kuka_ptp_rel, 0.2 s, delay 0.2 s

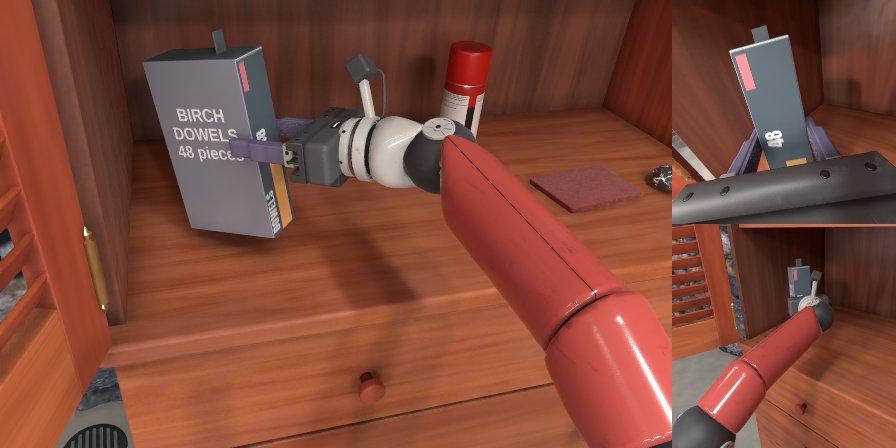R joints 27 18 31 68 63 46 -73, 694 119 157, 68 72 -13, 73 -69 0, 55. Torso joints 102. Camera 79 243 454, 78 -29 -56, -32 -95 4

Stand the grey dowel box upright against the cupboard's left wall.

PTP_REL {A1 -3.81, A2 -3.04, A3 -0.09, A4 5.00, A5 -0.75, A6 -12.71, A7 2.43}
GRIP(46.1)
